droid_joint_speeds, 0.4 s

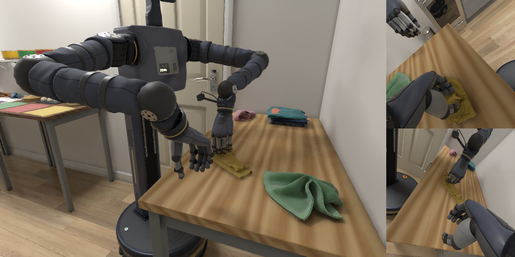R joints 68 60 -77 84 116 -74 -79, 506 -298 898, -1 0 -100, -8 100 0, 34, tips 15 22 124, 21 71 125, 4 72 125, -13 72 122, -28 74 109. L joints 80 23 -107 108 65 -53 25, 406 -14 833, -10 24 -97, -36 90 26, 27, tips 15 -26 125, 21 -68 126, 4 -67 125, -13 -68 121, -28 -70 109. Torso joints 698. Base. Camera 839 -647 1172, -63 71 -32, 75 66 -2

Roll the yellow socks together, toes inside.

[0.00, 0.00, 0.00, 0.00, 0.00, 0.00, 0.00, 0.64, 0.000, 0.000, 0.000, 0.000, 0.000, 0.000, 0.000, 0.000, 0.000, 0.000, 0.000, 0.000, 0.000, 0.000, 0.000, -0.15, 0.22, 0.07, 0.16, -0.38, 0.32, 0.09, 0.69, 0.000, 0.000, 0.000, 0.000, 0.000, 0.000, 0.000, 0.000, 0.000, 0.000, 0.000, 0.000, 0.000, 0.000, 0.000, 0.000, 0.000, 0.000, 0.000]
